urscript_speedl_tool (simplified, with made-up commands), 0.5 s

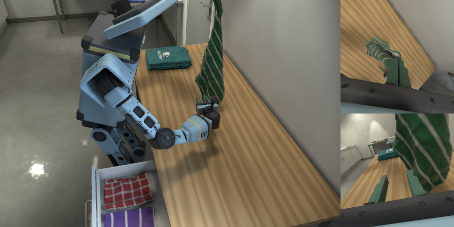R 184 955 1278, -18 9 98, 98 0 18, 42. L 253 507 1432, 37 93 -2, 69 -29 -67, 2. Base. Camera 1893, 0 64 77, 100 0 0

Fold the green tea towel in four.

right: speedl(in_tool([0.000, 0.000, 0.000, 0.00, 0.00, 0.00]), a=5)
right: rq_move(157)
left: speedl(in_tool([0.000, 0.000, 0.000, 0.00, 0.00, 0.00]), a=5)
left: rq_move(255)
set_base([0.000, 0.000, 0.000])
